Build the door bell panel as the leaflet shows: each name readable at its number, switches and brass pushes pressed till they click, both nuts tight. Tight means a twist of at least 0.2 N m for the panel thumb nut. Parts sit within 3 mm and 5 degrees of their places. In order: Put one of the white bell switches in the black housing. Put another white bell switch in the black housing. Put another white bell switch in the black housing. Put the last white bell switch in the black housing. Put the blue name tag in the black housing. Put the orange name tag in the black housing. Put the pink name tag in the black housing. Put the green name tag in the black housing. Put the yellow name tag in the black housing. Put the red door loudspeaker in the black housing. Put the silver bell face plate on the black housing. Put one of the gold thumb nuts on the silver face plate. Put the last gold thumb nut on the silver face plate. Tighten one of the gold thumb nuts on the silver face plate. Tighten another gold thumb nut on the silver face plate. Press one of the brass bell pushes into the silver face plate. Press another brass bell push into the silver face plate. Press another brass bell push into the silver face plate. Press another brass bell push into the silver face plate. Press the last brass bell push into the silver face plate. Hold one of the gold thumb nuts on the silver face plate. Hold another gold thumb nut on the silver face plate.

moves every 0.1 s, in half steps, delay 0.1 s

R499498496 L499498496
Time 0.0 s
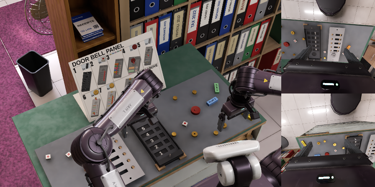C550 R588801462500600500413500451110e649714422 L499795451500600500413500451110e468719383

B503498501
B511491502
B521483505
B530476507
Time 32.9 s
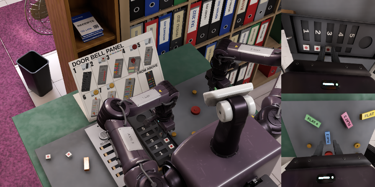C550 R586845534500600501558501418033e641748492 L524853485500600500449500586019e478753435

L500522498
hold
L499522496
hold
L499520496500500500510
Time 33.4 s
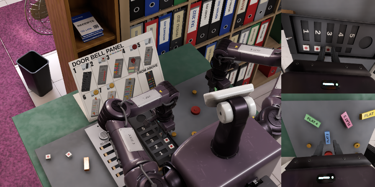C550 R586845534500600501558501418033e640748492 L524854485500600500449500586019e479753435

L499512496500500500507
L499502496
hold
L499500496
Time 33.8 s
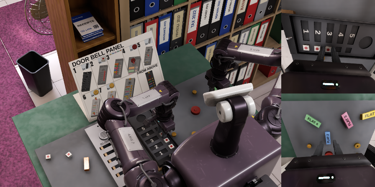C550 R586845535500600500558500418033e641748492 L524854485500600500449500586028e478753435

hold
hold
L499498496
L500498498
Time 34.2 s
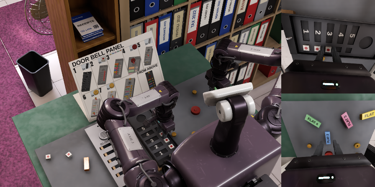C550 R586845534500600501557501418033e641748492 L524854485500600500449500586026e478753435

L500488498
L497476497
L490468494
L479466491500498500507e485474491
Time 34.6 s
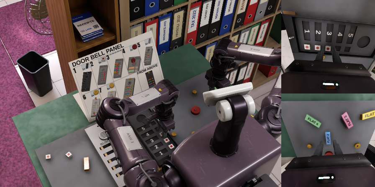C550 R586845534500600500558500418033e641748492 L523849485500600500449500586026e477751434

L459474485
L440482484500496500500
L421490481500494500500
L407498476500494500500
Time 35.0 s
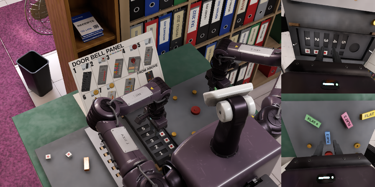C550 R586845534500600501558501418033e641748492 L508845481500600500446500584026e467746429

L400500471500492500500
L396498471500492500500e444490450
L394498471500494500500e450490451
L394500471500494500500e457492451
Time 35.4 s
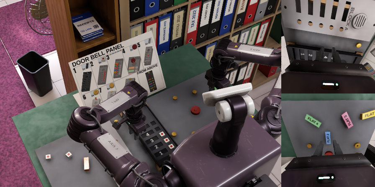C550 R586845534500600501558500418033e641748492 L488845476500600500442500581033e454744417

L392500471500492500500
L392498473500492500500
L394498471500492500500
L394500471500492500500
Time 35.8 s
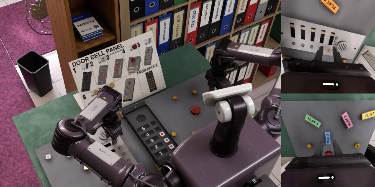C550 R586845534500600501558500418033e641748492 L464845470500600500437500578033e445744405

L394500471500494500500e481498466
L394498471500494500500e487496474
L399498474500492502500
L405500476500492502500
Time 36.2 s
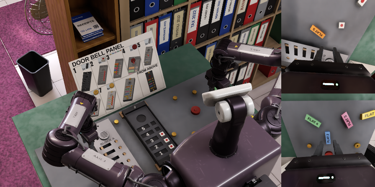C550 R586845534500600501558500418033e641748492 L440845465500600500433500574033e441743397

L418500477500494500500
L433498480500496500500e494518491
L455498486
L475500490500498502500
